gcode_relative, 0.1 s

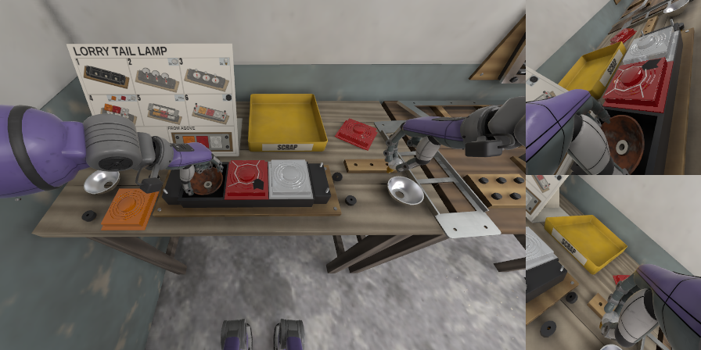R 420 -298 118, 0 0 -100, 97 23 0, 14, tips 16 32 124, 24 60 124, 6 63 124, -10 43 56. L 429 149 33, 0 0 -100, -72 69 0, 54, tips 15 0 125, 15 -93 126, 6 -44 65, -10 -42 57. Base. Head 0 54. Camera 154 0 437, 58 0 -81, 0 -100 0

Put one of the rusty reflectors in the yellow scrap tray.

T1 G91 G1 X0.0 Y0.0 Z0.0 A0.0 B0.0 C0.0 S0.1
T2 G91 G1 X0.0 Y0.0 Z13.1 A0.0 B0.0 C0.0 S39.4
T2 M100 (middle) -0.4 -1.0 -0.7
